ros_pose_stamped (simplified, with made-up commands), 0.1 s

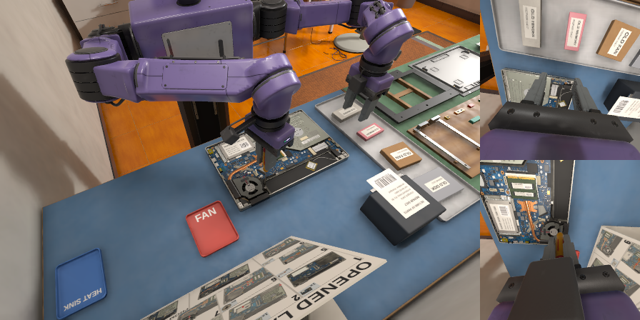R 521 54 938, -1 0 -100, 92 39 -1, 16. L 429 360 921, 0 0 -100, 99 16 0, 50. Base. Camera 846 -97 1390, -60 16 -78, 31 95 -4
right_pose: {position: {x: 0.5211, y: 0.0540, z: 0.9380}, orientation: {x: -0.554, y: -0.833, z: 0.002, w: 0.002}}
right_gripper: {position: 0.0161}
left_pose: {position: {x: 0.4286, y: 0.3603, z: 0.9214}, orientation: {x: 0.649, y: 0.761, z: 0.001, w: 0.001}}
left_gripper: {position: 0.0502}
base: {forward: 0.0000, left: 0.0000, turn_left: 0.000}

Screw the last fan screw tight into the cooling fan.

right_pose: {position: {x: 0.5220, y: 0.0549, z: 0.9379}, orientation: {x: -0.214, y: -0.977, z: 0.003, w: 0.001}}
right_gripper: {position: 0.0004}
left_pose: {position: {x: 0.4282, y: 0.3603, z: 0.9212}, orientation: {x: 0.649, y: 0.761, z: 0.001, w: 0.001}}
base: {forward: 0.0000, left: 0.0001, turn_left: 0.000}
